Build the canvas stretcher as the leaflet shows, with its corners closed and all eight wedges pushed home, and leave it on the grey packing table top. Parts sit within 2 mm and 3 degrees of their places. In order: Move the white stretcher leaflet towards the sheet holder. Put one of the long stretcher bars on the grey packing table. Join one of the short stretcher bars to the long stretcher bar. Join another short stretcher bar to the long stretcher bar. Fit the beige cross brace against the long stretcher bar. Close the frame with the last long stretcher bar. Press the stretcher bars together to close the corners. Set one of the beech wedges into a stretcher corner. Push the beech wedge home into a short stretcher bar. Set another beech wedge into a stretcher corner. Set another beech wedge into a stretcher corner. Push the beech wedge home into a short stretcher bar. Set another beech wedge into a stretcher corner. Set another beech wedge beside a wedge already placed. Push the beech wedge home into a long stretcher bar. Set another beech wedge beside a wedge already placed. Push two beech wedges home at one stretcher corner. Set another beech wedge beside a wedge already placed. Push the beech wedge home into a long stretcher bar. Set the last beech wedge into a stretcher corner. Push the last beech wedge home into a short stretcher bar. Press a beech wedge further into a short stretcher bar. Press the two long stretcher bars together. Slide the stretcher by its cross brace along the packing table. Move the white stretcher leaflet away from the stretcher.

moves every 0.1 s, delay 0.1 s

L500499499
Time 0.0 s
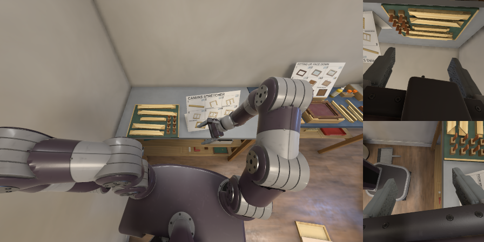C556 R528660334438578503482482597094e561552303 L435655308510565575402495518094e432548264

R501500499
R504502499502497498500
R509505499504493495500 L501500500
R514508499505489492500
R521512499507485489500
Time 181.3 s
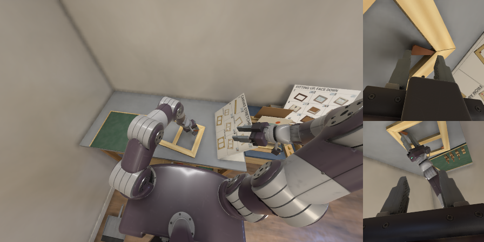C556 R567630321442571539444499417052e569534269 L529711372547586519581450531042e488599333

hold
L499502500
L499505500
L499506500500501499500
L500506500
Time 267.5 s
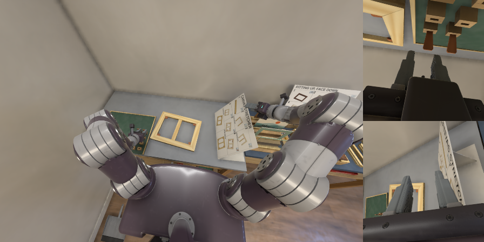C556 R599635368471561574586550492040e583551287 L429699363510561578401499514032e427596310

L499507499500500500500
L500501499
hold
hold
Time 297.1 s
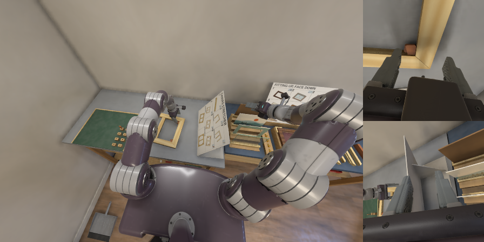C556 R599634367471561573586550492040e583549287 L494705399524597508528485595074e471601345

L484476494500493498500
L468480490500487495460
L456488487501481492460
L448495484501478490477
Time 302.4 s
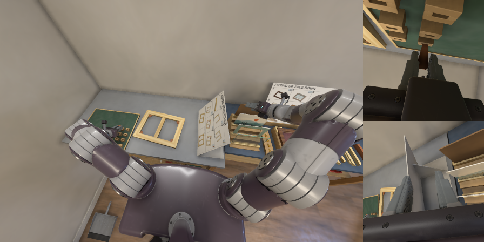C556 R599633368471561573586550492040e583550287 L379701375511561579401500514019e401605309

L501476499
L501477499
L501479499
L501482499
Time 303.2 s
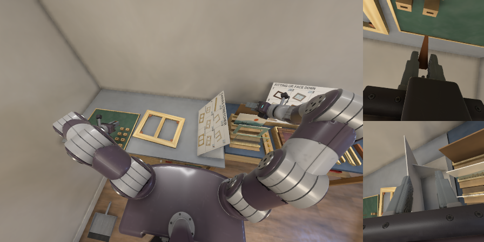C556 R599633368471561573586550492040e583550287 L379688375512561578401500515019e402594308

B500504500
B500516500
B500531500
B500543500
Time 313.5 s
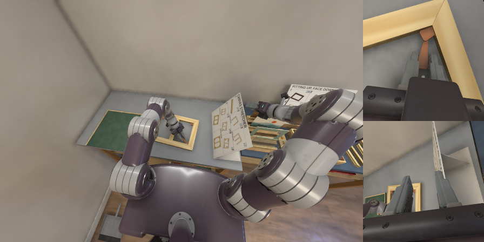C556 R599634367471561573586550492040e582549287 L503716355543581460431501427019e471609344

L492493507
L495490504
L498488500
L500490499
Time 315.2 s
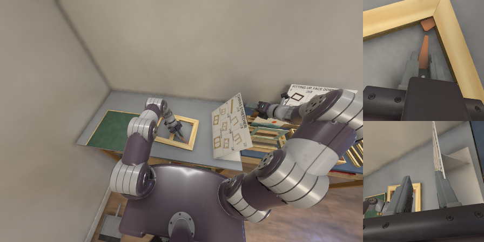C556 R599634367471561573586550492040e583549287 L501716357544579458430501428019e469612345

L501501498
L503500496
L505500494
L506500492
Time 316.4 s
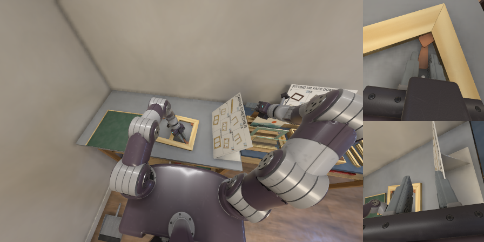C556 R599634367471561573586550492040e583549287 L507716352544579458430501428019e474610343

L502499498
L502499497
hold
hold
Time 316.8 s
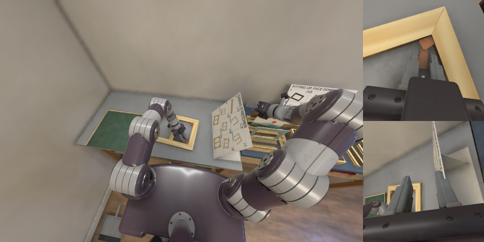C556 R599634367471561573586550492040e583549287 L508716351544579458430501428019e474610343

L500499499
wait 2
L501500498500501500500
L503500496500501501500
L504499496
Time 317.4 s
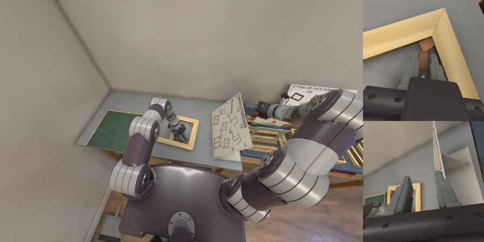C556 R599634367471561573586550492040e583549287 L509716351543580457430500429019e476610343

hold
L501499499
hold
hold
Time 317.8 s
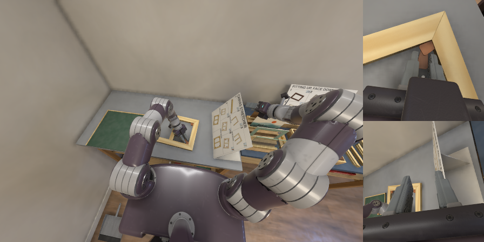C556 R599634367471561574586550492040e583549287 L510716350543580457430500429019e476609343

hold
L499499499500500500510
L499499499500500500503
L499498499
L499495499
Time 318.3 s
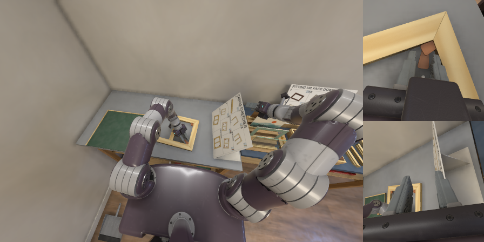C556 R599634367471561573586550492040e582549287 L510716350543580457430500429022e476609343

L498490500
L497487501
L497489501502505498500
L498494500506515494500
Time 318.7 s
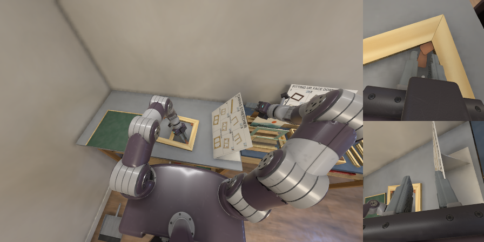C556 R599634367471561574586550492040e583549287 L509712351543580457428501431022e476605343

L500499499510524491500
L500500498513530490500
L500500498514533489520
L500499500514533488500
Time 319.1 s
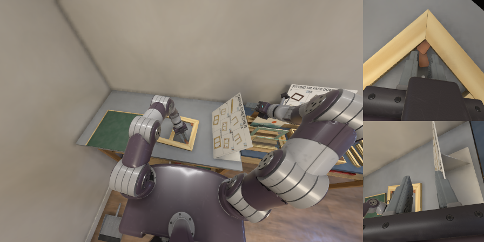C556 R599634367471561573586550492040e582549287 L509712351535582455408523469037e478605342

L500499500514533487500
L499500500515534487500
L499500500515534488500
L500500499514533488500
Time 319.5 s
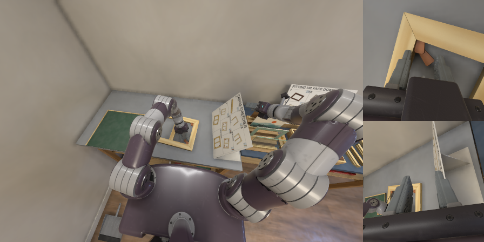C556 R599634367471561573586550492040e583549287 L509712351528586457412541524042e481604340

L501499500514532488500
L500500500513530489500
L500500500511526491500
L500500499509521493500
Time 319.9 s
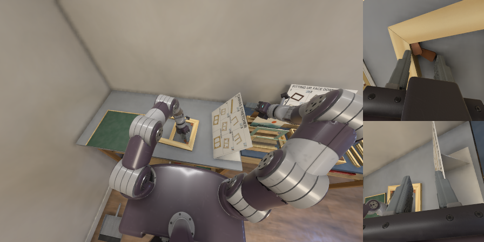C556 R599634367471561573586550492040e582549287 L510712351524590463440544567042e483601339

L500499500506514495500
L499499499503506497500
hold
L499499499500500500500
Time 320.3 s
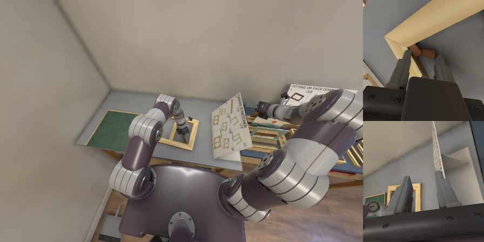C556 R599634367471561573586550492040e582549287 L510712351523591465451542576042e484600338

L499499500
hold
L499500499
L499503499
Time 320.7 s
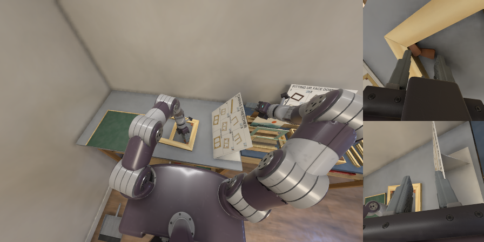C556 R599634367471561573586550492040e582549287 L510712351523591465451542576042e484601338

L500505499
L500506499
L500505499
L501503498
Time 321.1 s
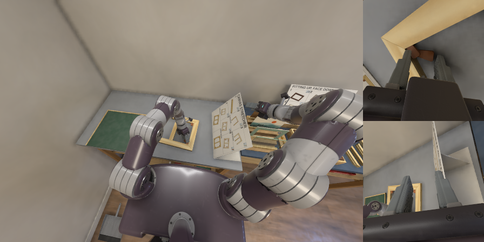C556 R599634367471561573586550492040e582549287 L510715351523591465451542576042e484603338

L501501496
L500500494
L498500493
L497500492
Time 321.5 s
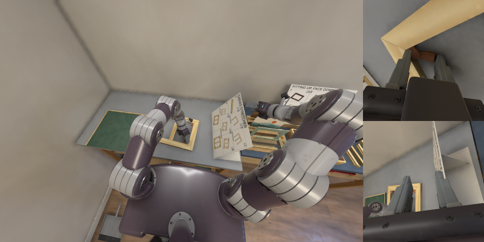C556 R599634367471561573586550492040e582549287 L511715350523591466451542577043e484602338

L497500491
L498500491
L499500491
L501500491
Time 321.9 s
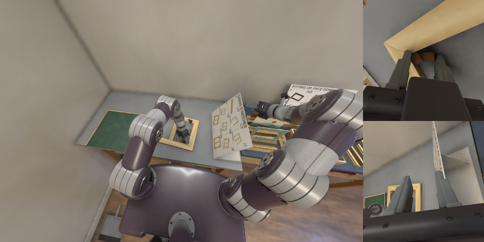C556 R599634367471561573586550492040e583549287 L510715347523591466451541577043e484601337

L502500492
L503500494
L503500495
L503500496
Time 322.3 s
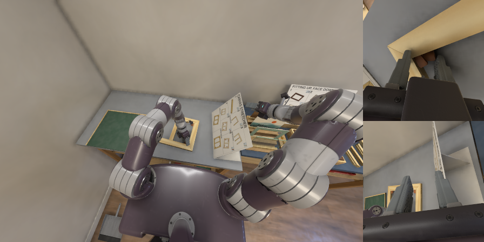C556 R599634367471561573586550492040e583549287 L511715345523591465451542576043e486601336

L502500497
hold
L499499500
L497499503
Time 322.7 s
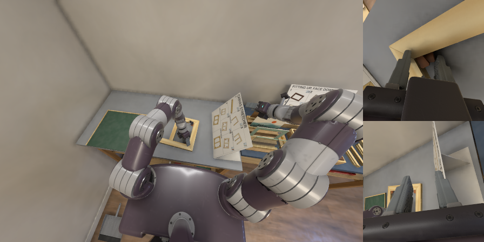C556 R599634367471561573586550492040e583549287 L512715345523591465451542576042e486601336

L495497507500500499500
L494493508
L495493505
L497496501
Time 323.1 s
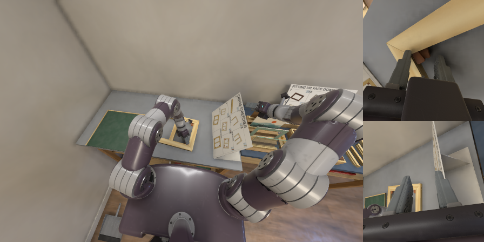C556 R599634367471561573586550492040e583549287 L510713348524591465451542576042e484600337

hold
hold
L500488500500498500540
L501479499501495501540
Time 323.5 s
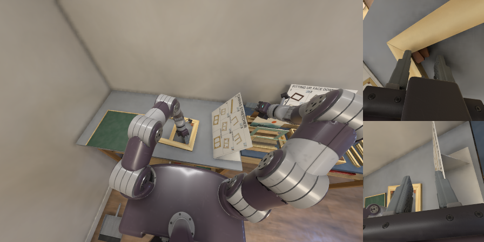C556 R599634367471561573586550492040e582549287 L510711348524591465450542576044e484598337

L504483497505486504540
L508493496507476507500
L510499496508469509500
L510500496508467511500
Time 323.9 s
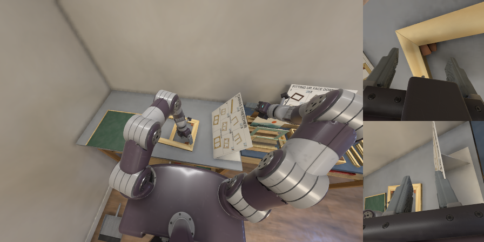C556 R599633367471561574586550492040e583549287 L513707347524595482425530558084e487589332

L508500496507471511500
L506501496505476509500
L503506498503484506500
L501511498501492503500
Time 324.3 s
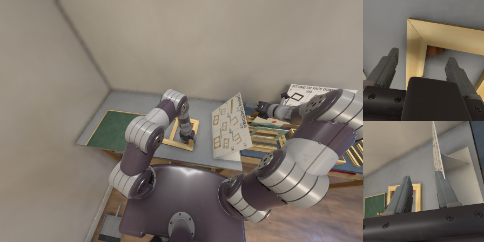C556 R599634367471561574586550492040e582550287 L516708346515599496405515528084e494586328

L500508498500497501500
L499502499
hold
hold
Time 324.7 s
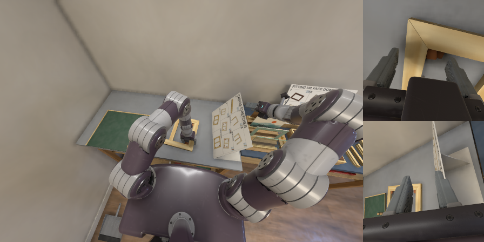C556 R599634367471561573586550492040e582549287 L516711346514599497404515526084e496588328

L499502499
L500505499
L500507499
L499508499
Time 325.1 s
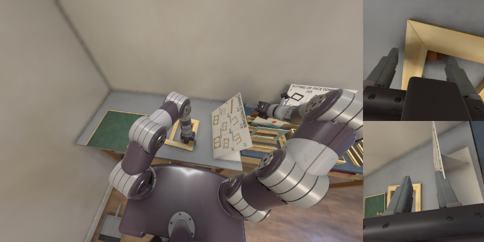C556 R599634367471561574586550492040e582550287 L517713346514599497405515526084e496590329

L499508499
L499507499
L499505499501500499500
L499504499
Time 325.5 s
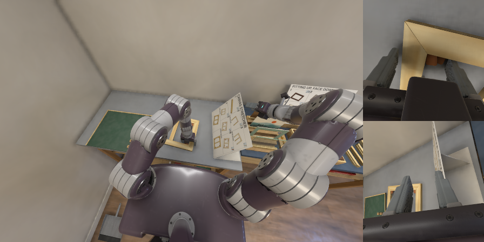C556 R599634367471561573586550492040e582549287 L516716345514599497405515526084e496593329

hold
hold
hold
L500501500500500499489
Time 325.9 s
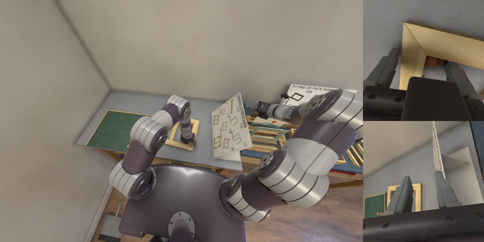C556 R599634368471561573586550492040e582550287 L516716346514599497404514526084e496593329

hold
hold
hold
hold
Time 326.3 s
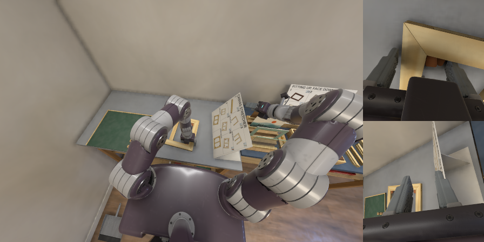C556 R599634368471561574586550492040e583550287 L517717346514599497405514526073e496593329

hold
hold
hold
L499500500500500500484
L500500500
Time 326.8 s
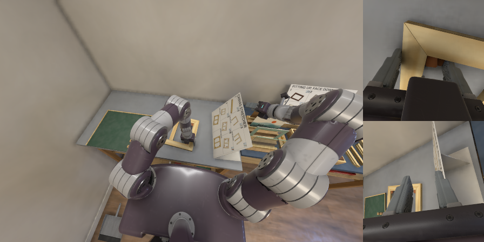C556 R599634368471561574586550492040e582550287 L517717346514599497405515526065e496593329

L501501499
L502501499
L502501498
L502501498
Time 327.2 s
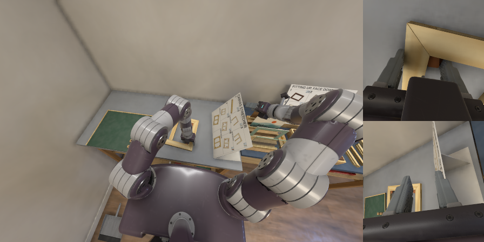C556 R599634367471561574586550492040e583550287 L517717346514599497405515526064e497593329

hold
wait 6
L499499499
hold
hold
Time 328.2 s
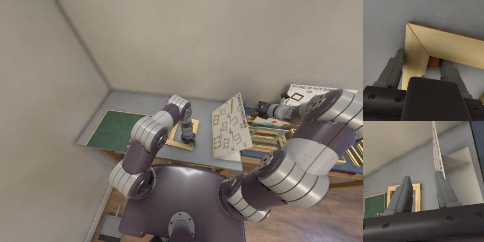C556 R599634367471561573586550492040e582549287 L517716345514599497404514526064e497593329

hold
L500499499500500500510
hold
hold
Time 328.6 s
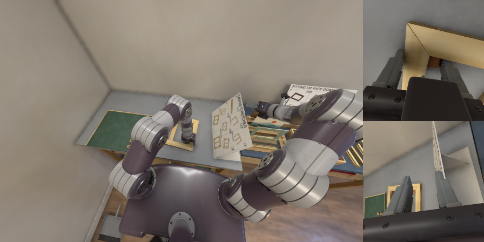C556 R599634367471561574586550492040e582549287 L518717345514599497404514526074e497593329

L499499500
hold
L499497499500500499500
L499494499
L499489499
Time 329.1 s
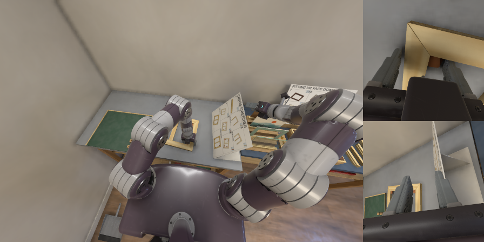C556 R599634367471561573586550492040e582549287 L518716345515599497405515526074e497592328

L499484499
L499487499
hold
hold
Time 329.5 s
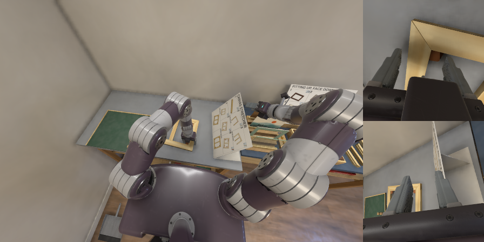C556 R599634367471561574586550492040e582550287 L518711345515599497405515526074e496588328

L498500499
hold
L499496499500499500500
L500487500499496499500
